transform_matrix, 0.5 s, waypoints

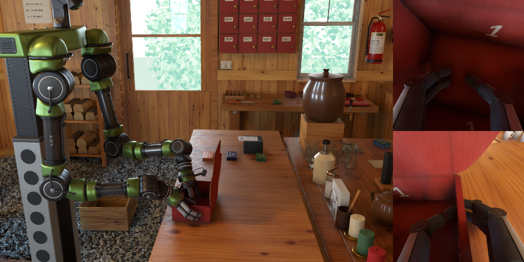R 560 -111 855, 81 -12 -58, -9 -99 9, 4, tips 0 -10 142, 12 12 144, -12 11 144. L 534 44 843, 28 11 -95, 4 -99 -10, 28, tips 0 23 146, 12 -22 146, -12 -23 146. Base. Camera 715 -1503 1650, -11 95 -30, 99 11 -1
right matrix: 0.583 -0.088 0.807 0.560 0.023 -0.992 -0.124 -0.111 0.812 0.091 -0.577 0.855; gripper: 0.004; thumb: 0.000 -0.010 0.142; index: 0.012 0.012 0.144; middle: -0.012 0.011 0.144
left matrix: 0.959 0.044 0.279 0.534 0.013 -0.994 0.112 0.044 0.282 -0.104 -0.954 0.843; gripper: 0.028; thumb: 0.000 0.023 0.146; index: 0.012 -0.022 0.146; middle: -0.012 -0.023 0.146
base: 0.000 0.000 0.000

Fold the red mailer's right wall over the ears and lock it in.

right matrix: 0.552 -0.094 0.828 0.559 0.002 -0.993 -0.114 -0.110 0.834 0.065 -0.549 0.832; gripper: 0.000; thumb: 0.000 -0.001 0.139; index: 0.012 0.004 0.142; middle: -0.012 0.003 0.142
left matrix: 0.967 0.040 0.253 0.530 0.000 -0.988 0.154 0.052 0.256 -0.149 -0.955 0.824; gripper: 0.013; thumb: 0.000 0.018 0.145
